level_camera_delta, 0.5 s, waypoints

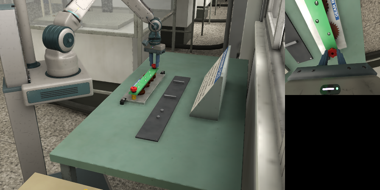R 65 559 1569, 0 100 0, -84 0 54, 27. Base. Camera 632, 0 43 90, 100 0 0

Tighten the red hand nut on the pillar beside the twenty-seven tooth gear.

R500500500500428500516 B500500500
